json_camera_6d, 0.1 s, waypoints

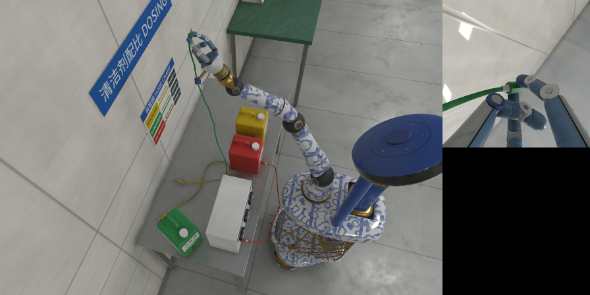R -103 -376 1105, -62 -55 -56, 73 -14 -67, 22, tips 0 29 102, 13 1 149, -15 4 150. Base. Camera 2559, -8 -52 -85
{"arm": {"position": [-0.103, -0.376, 1.105], "rotation": [-0.290, 0.825, -0.485, 0.731, -0.136, -0.669], "gripper": 0.022, "thumb": [0.000, 0.029, 0.102], "index": [0.013, 0.001, 0.149], "middle": [-0.015, 0.004, 0.150]}, "base": [0.000, 0.000, 0.000]}

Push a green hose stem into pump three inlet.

{"arm": {"position": [-0.088, -0.380, 1.087], "rotation": [-0.289, 0.825, -0.486, 0.766, -0.105, -0.634], "gripper": 0.008, "thumb": [0.000, 0.029, 0.102], "index": [-0.001, 0.000, 0.144], "middle": [-0.001, 0.001, 0.144]}, "base": [0.001, 0.000, 0.000]}
